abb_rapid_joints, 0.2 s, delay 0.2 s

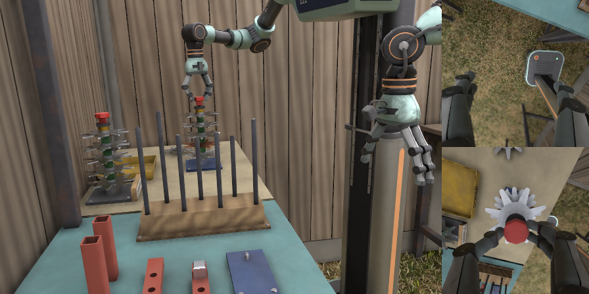R joints -9 54 117 53 -97 -165, 372 -404 275, 0 0 -100, -99 -11 0, 34, tips 0 -26 145, 12 25 146, -12 25 146. L joints -53 69 131 39 -62 134, 202 362 188, 0 0 -100, 0 -100 0, 126, tips 0 75 145, 12 -74 147, -12 -74 147. Torso joints 932. Base. Camera 755 866 422, -33 -91 -25, -93 36 -5
T_ROB_R: MoveAbsJ [-9.1,53.6,116.8,53.0,-97.2,-164.8], vmax, fine, tool0;
T_ROB_R: g_MoveTo 34.1;
T_ROB_R: Set_thumb [0.0,-26.0,144.9];
T_ROB_R: Set_index [11.5,25.0,146.2];
T_ROB_R: Set_middle [-11.5,25.4,146.4];
T_ROB_L: MoveAbsJ [-53.4,68.9,131.4,39.0,-62.5,134.0], vmax, fine, tool0;
T_ROB_L: g_MoveTo 126.1;
T_ROB_L: Set_thumb [0.0,75.1,145.4];
T_ROB_L: Set_index [11.5,-74.1,146.5];
T_ROB_L: Set_middle [-11.5,-74.1,146.5];
Set_torso [932.1];
Set_base [0.0,0.0,0.0];

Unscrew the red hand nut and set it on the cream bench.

T_ROB_R: MoveAbsJ [-9.4,54.0,117.1,53.4,-96.6,-163.3], vmax, fine, tool0;
T_ROB_R: g_MoveTo 37.2;
T_ROB_R: Set_thumb [0.0,-28.2,144.9];
T_ROB_R: Set_index [11.5,27.5,146.5];
T_ROB_R: Set_middle [-11.5,27.9,146.6];
T_ROB_L: MoveAbsJ [-53.4,68.9,131.3,39.0,-62.4,134.0], vmax, fine, tool0;
Set_base [-0.1,-0.1,0.0];
